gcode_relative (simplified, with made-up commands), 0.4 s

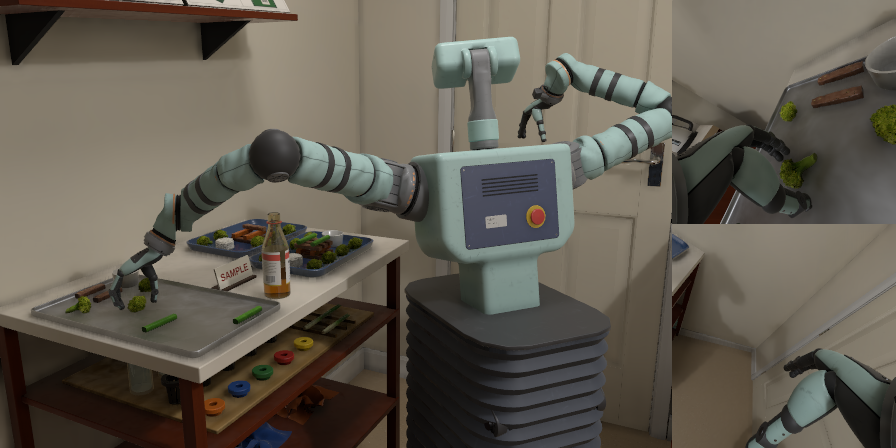R 354 -340 277, 0 0 -100, 100 0 0, 81, tips 13 -10 103, 18 89 104, 3 90 105. L 173 745 26, 0 0 -100, 10 -99 0, 52, tips 12 -7 104, 20 -71 106, 6 -72 105. Base. Camera -1177 796 508, 91 -33 -25, -35 -94 -2

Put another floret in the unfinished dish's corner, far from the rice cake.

T1 G91 G1 X0.3 Y-0.2 Z-0.3
T2 G91 G1 X0.1 Y-0.6 Z-1.1 A0.0 B0.0 C0.0 S30.6
T2 M100 (thumb) -0.1 -12.2 0.0
T2 M100 (index) 0.0 10.3 0.0
T2 M100 (middle) 0.7 12.3 0.0
